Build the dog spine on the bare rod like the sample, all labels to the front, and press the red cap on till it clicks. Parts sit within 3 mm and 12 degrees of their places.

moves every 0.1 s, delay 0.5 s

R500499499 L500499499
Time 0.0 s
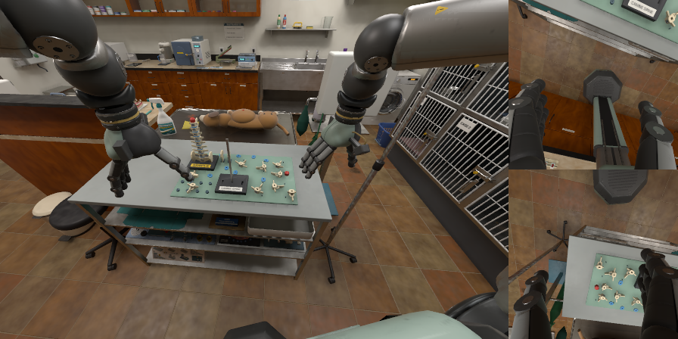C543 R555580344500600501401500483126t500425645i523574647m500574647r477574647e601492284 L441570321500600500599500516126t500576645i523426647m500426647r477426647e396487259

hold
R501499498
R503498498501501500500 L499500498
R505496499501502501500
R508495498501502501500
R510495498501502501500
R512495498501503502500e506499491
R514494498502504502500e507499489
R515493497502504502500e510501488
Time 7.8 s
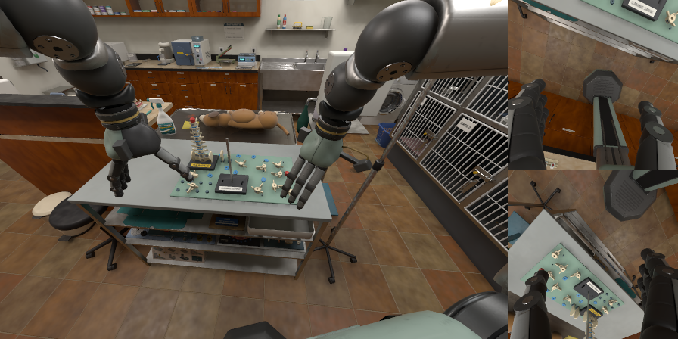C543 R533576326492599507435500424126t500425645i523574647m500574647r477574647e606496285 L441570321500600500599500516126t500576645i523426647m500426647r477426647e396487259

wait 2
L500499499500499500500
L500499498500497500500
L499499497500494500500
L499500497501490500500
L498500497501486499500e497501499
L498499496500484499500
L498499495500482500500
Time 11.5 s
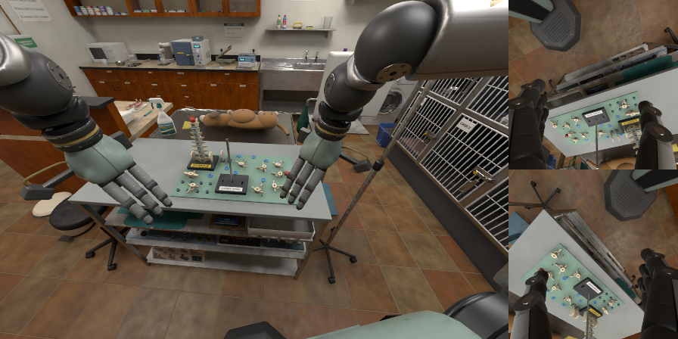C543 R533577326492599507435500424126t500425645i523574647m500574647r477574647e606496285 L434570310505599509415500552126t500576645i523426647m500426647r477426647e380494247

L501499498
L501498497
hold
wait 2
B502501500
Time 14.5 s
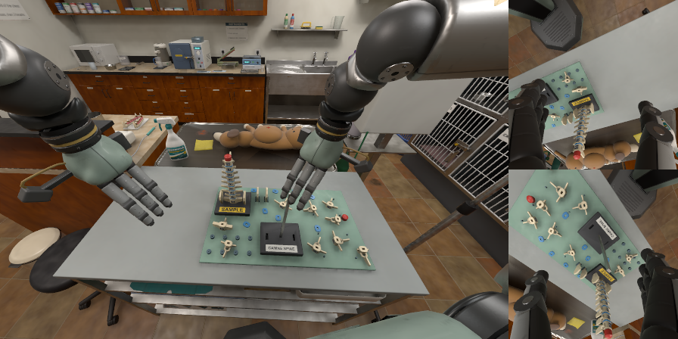C543 R533577325492600506435500424126t500425645i523574647m500574647r477574647e607496283 L435570308505600508414500551126t500576645i523426647m500426647r477426647e381494245

hold
hold
hold
hold
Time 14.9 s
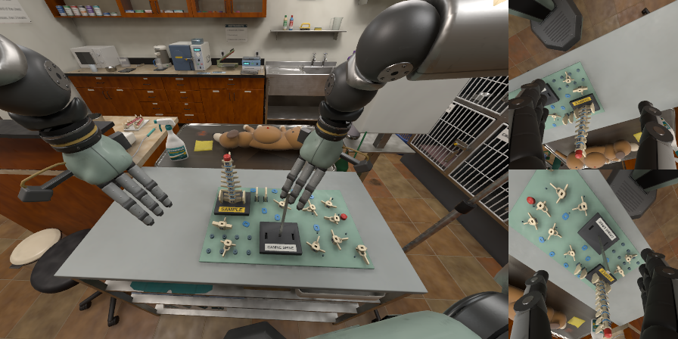C543 R533576326492599507435500424126t500425645i523574647m500574647r477574647e605496286 L434570309505599509414500551126t500576645i523426647m500426647r477426647e379494248

hold
Ri500503499r500503499
Ri500511495r500511495
Ri500517491r500517491
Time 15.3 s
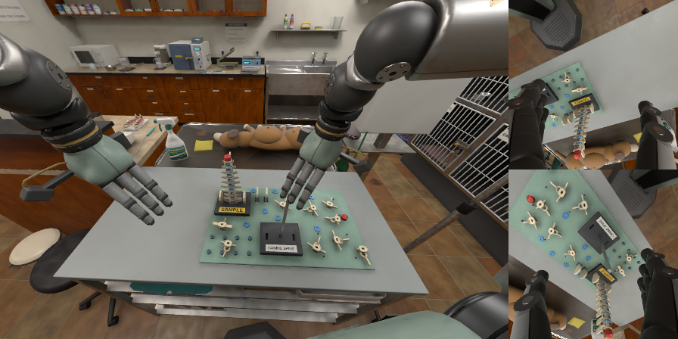C543 R533577325492599506435500424126t500425645i523574647m500574647r477574647e606496285 L434570309505600509414500551126t500576645i523426647m500426647r477426647e380494247

Ri500520489r500520489
hold
Ri500513491r500513491
hold
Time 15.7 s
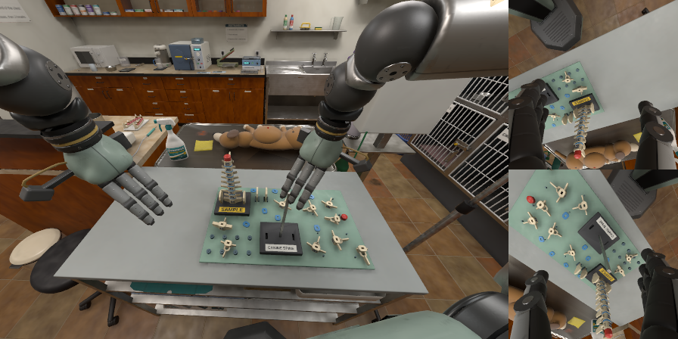C543 R533577326492599507435500424126t500425645i523575646m500574647r477575646e606496285 L434570309505599509414500551126t500576645i523426647m500426647r477426647e379494247

hold
Ri500504496r500504496
Li500498499r500498499
Ri500504496r500504496 Li500490495r500490495
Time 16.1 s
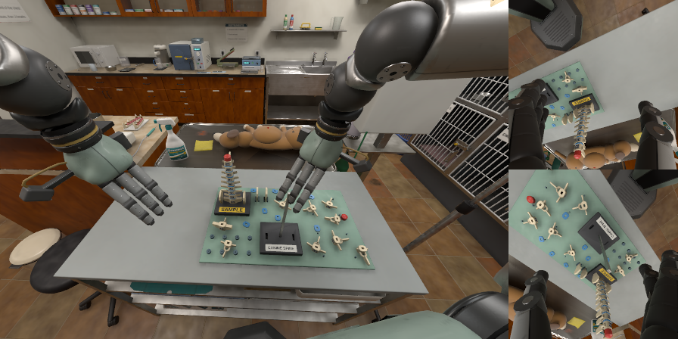C543 R533577326492599507435500424126t500424645i523596635m500574647r477596635e606496285 L434570309505599509414500551126t500576645i523426647m500426647r477426647e379494247

Ri500504496r500504496 Li500486493r500486493
Ri500504496r500504496 Li500480489r500480489
Li500484491r500484491
Li500487491r500487491
Li500491492r500491492
hold
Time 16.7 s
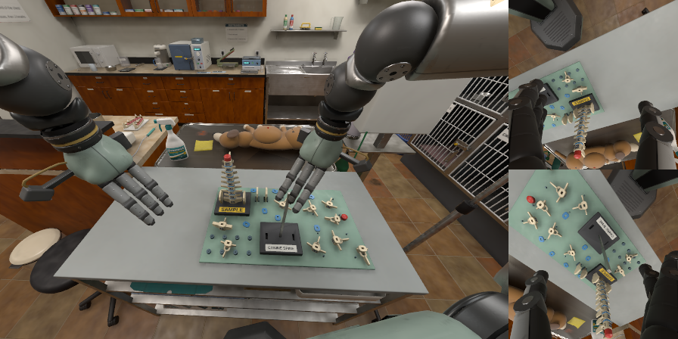C543 R533577326492599507435500424126t500424645i523599632m500574647r477599632e606496285 L434570309505599509414500551126t500576645i523421644m500426647r477421644e379494247

Ri500504497r500504497
R500497505502494503500t500504500m500496500 L504508502500505500500t500496500m500504500
R500494516506486509500t500507500m500493500 L510522508500512499500t500493500m500508500
R500491527509478515500t500510500m500490500e530531500 L516536515500520499500t500490500i500499500m500510500r500499500
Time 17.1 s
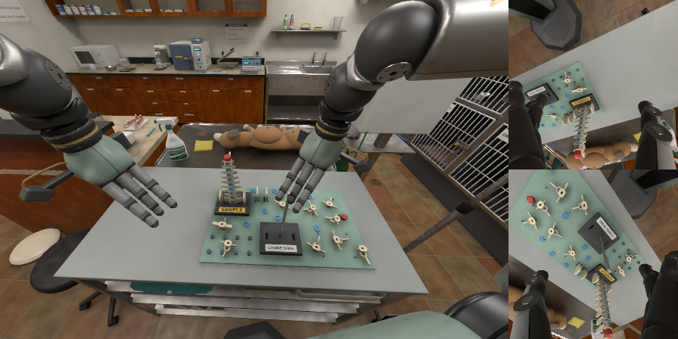C543 R533577326492599507435500424126t500424645i523599632m500574647r477599632e606496285 L434570309505599509414500551126t500576645i523403634m500426647r477403634e379494247

R500488537510470520500t500511500m500490500e534542502 L521547521501526498500t500489500m500510500
R501488543508466524500t500509500m500489500e528544506 L524552524501529498500t500490500m500510500
R500487544506465526500t500508500m500489500 L524554523500530497500t500492500m500511500
R500486543504466526500t500506499m500489499 L523554522500530497500t500494500m500511500
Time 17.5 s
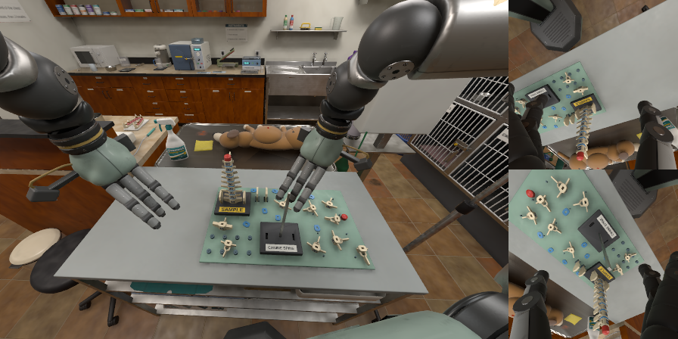C543 R533576328488599508440500420126t500426645i523601630m500572647r477601630e607497285 L436573310506599508417500556126t500574645i523398629m500428647r477398629e380495249

R499486541501467525500t500506499m500489499 L522553522501529497500t500494500m500511500e522521542
R498487536499472521500t500506499m500489498 L522553522501529497500t500494499m500511498e528522542
R498490528498479516500t500507500m500489494 L522553522500530497500t500493499m500511494e527532543
R499493515499487510500t500508500m500489490 L521552521499528498500t500492499m500511490e527540541
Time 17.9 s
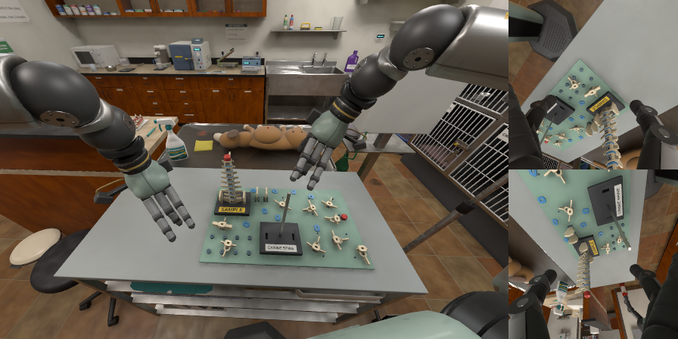C543 R532571344454589507482498402103t500438646i523602629m500559647r477602629e619512285 L445594319511599505445502584103t500562646i523397629m500441647r477397629e383500263

R499496504t500509500m500489487 L520552520500526498500t500492500m500511487e530540537
Rt500510497m500490489 L516545513500519498500t500491497m500511489e521538527
Rt500510494m500496494 L510535506501511499500t500491494m500510493e513533518
Rt500509491m500496498 L503521501501504500500t500490491m500510497
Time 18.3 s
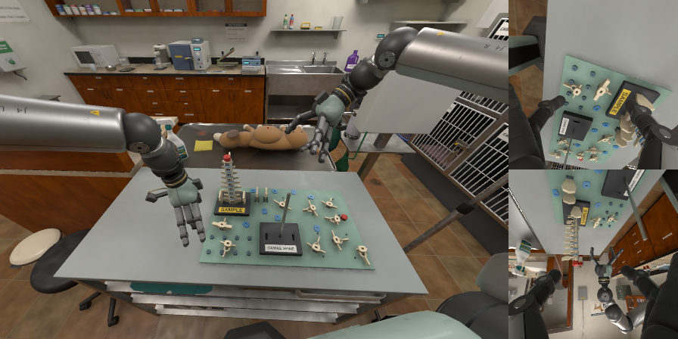C543 R532566361430569480527499404083t500445645i523603629m500546645r477603629e613516295 L455618329515599498487504599083t500555645i523397629m500454646r477397629e393509281

Rt500509488m500497499 L499508500t500491488m500509499
Rt500509488 Lt500490488m500505499
Rt500508494 Lt500490492m500505500
Rt500503502i500498502m500490497r500498502 L499499499t500492496m500504500
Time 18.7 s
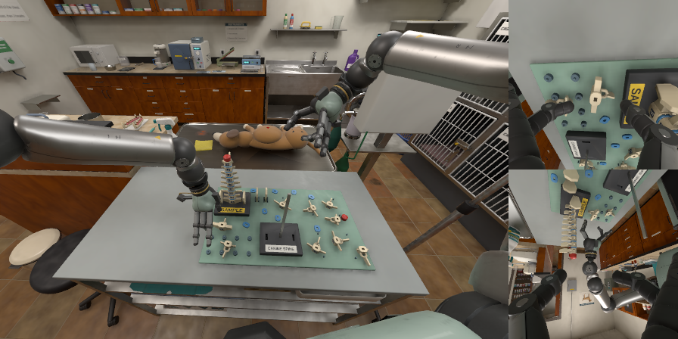C543 R531565363428564474535501406060t500454644i523603629m500531632r477603629e607514300 L463639336516598491521506598060t500547644i523397629m500469632r477397629e404526296

Rt500496503i500500499m500499500r500500499 Lt500493499
Rt500499498m500501500 Lt500494500
Rt500502496 L498499499t500493501
Rt500504497i500502498m500503501r500502498 Lt500495500
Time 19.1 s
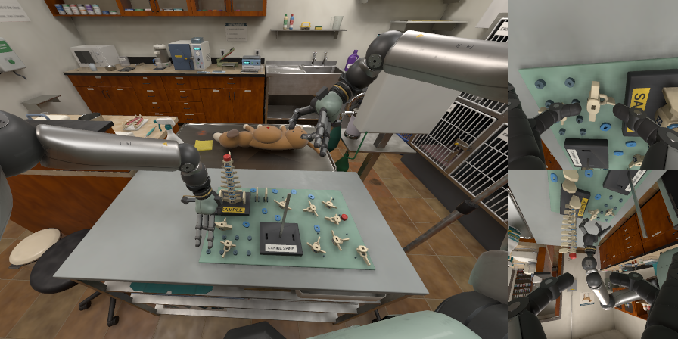C543 R531564363428564474535501406044t500466631i523602629m500528631r477603629e607515300 L464643337515598491523505597038t500534631i523397629m500477630r477397629e406531299

Ri500502498m500494498r500502498 Lt500496500
Rt500509496i500499500m500485494r500499500 Lt500501499m500502499
Rt500501500i500502498m500501501r500502498 Lt500499499i500502501m500505498r500502501
Ri500502498m500506502r500502498 L499501499t500499500i500501500m500501500r500501500
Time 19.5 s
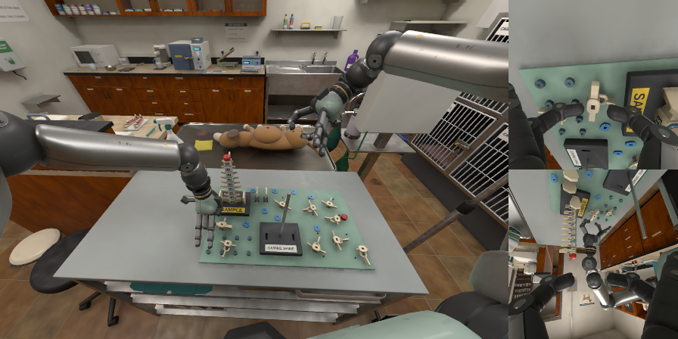C543 R531564363428564474534501406042t500466631i523600632m500526630r477600632e607515300 L464643337515598491523505597027t500526629i523397629m500481631r477397629e406531299

L498510499t500498500m500501500
L498518498t500498500i500498499m500497501r500498499
L498519499t500498500m500498501
L499517499t500498500m500501501
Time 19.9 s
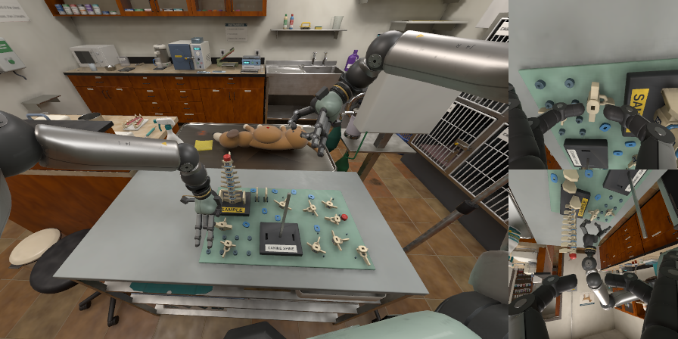C543 R531564363428564474534501406029t500472628i523597634m500519627r477597634e607515300 L463643337515598491522505597023t500523629i523397629m500482630r477397629e405530299

L499509499t500495500m500505500e498513502
Lt500495500m500505500e499507501
L499499498t500495500m500505500
Lt500496500m500505500
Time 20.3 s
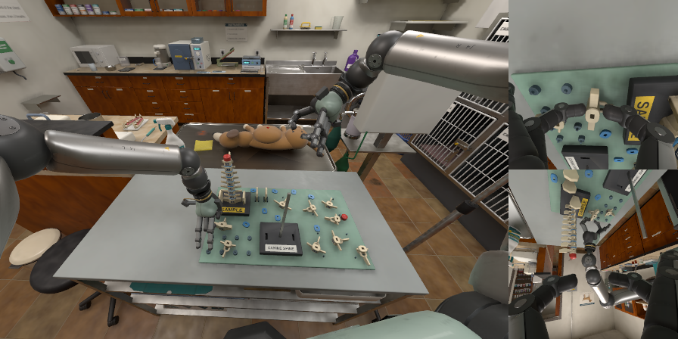C543 R531564363428564474534501406039t500470629i523596635m500528630r477596635e607515300 L463648337515598491523505597021t500521629i523397629m500483630r477397629e406533299

Lt500497500m500505500
Lt500501500m500501500
Lt500499498i500502501m500504497r500502501
Lt500497497i500505504m500507495r500505504
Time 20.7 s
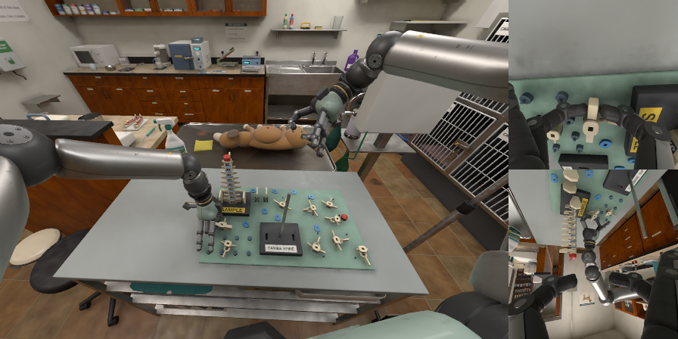C543 R531564363428564474534501406040t500470629i523596635m500528630r477596635e607515300 L463652337515598491523505597013t500517629i523397629m500486631r477397629e406538300

Lt500495496i500506505m500509494r500506505
Lt500495497i500506505r500506505
Lt500494498i500506505m500509496r500506505
Li500506505r500506505
Li500507505r500507505
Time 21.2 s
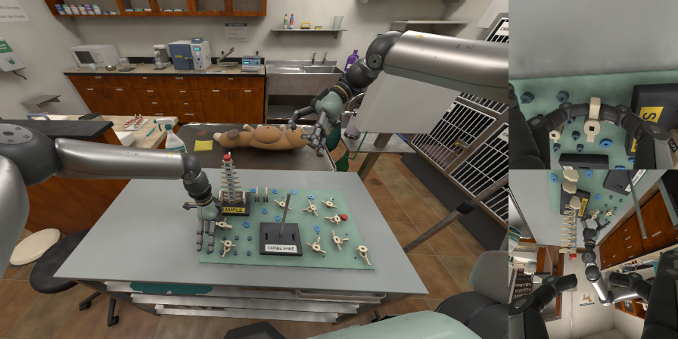C543 R531564363428564474534501406040t500470629i523596635m500528630r477596635e607515300 L463652337515598491523505597009t500516629i523398630m500489631r477398630e406537300

Li500507504r500507504
L500495499
R499501499 L501480499500499499500i500505503r500505503
L505464499i500507504r500507504
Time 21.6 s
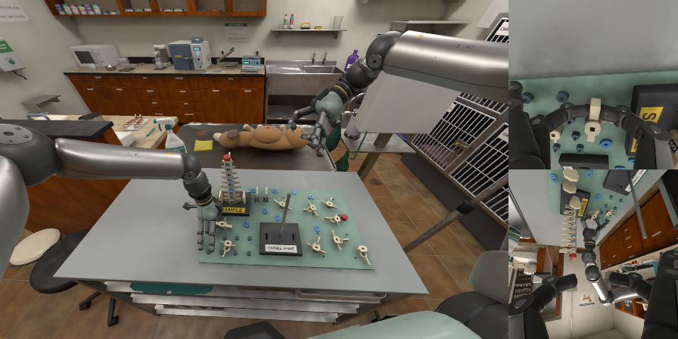C543 R531564363428564474534501406040t500470629i523596635m500528630r477596635e607515300 L463652337515598491522505597007t500515628i523405635m500490629r477405635e406537300

R500500498 L517451500500498500500
R500499498 L530446500500496500500
L539444500500494499500
L541447499499494499500e524474500
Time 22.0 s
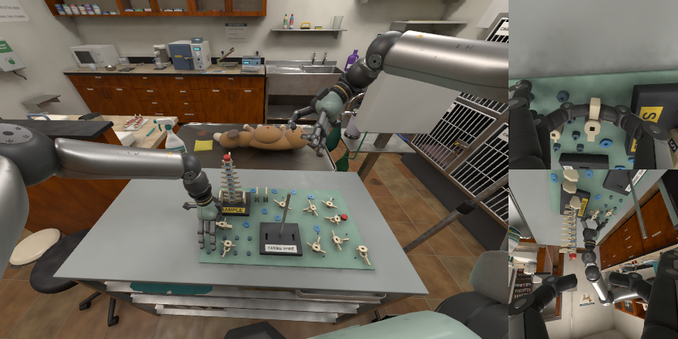C543 R531564363428564474534501406040t500470629i523596635m500528630r477596635e607515300 L463651337515598491523505597007t500515628i523413640m500490630r477413640e406537300

L542447498499494499500
L542447495500494499500
L540447491500495499500
L539447489500496499500
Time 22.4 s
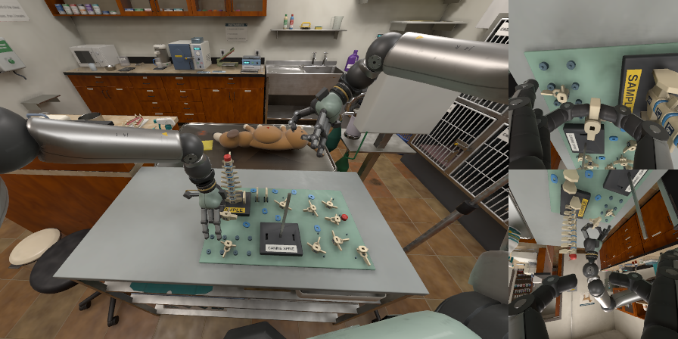C543 R532565363428564474534501406040t500470629i523596635m500528630r477596635e607515300 L471632337517598492519505598007t500515628i523419644m500490630r477419644e407527298

L540447486500496500500
L539451482
L537456479
L532466478500501501500e530480489
